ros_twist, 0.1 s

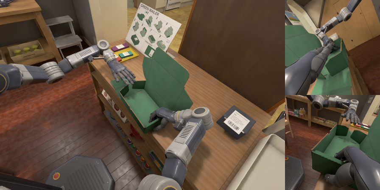R 525 -124 885, -42 13 -90, 4 99 13, 16, tips 16 26 125, 21 57 125, 4 57 124, -13 54 121, -28 56 109. L 529 173 909, -8 -50 -86, -11 87 -49, 29, tips 56 -104 74, 27 -143 98, 4 -153 102, -17 -145 98, -40 -123 85. Base. Camera 262 -302 1485, 44 46 -77, 78 -62 7

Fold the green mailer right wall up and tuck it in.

right_twist: {linear: {x: 0.000, y: 0.000, z: 0.000}, angular: {x: 0.00, y: 0.00, z: 0.00}}
right_gripper: {position: 0.019}
right_thumb: {thumb_x: -0.006, thumb_y: 0.027, thumb_z: -0.005}
right_index: {index_x: 0.000, index_y: 0.016, index_z: 0.000}
right_middle: {middle_x: 0.000, middle_y: 0.017, middle_z: 0.000}
right_ring: {ring_x: 0.000, ring_y: 0.033, ring_z: 0.000}
right_little: {little_x: -0.001, little_y: 0.031, little_z: 0.000}
left_twist: {linear: {x: 0.020, y: 0.251, z: 0.019}, angular: {x: 0.57, y: -0.19, z: 0.06}}
left_gripper: {position: 0.028}
left_thumb: {thumb_x: 0.000, thumb_y: 0.000, thumb_z: 0.000}
left_index: {index_x: 0.000, index_y: 0.000, index_z: 0.000}
left_middle: {middle_x: 0.000, middle_y: 0.000, middle_z: 0.000}
left_ring: {ring_x: 0.000, ring_y: 0.000, ring_z: 0.000}
left_little: {little_x: 0.000, little_y: 0.000, little_z: 0.000}
cmd_vel: {linear: {x: 0.000, y: 0.000}, angular: {z: 0.00}}
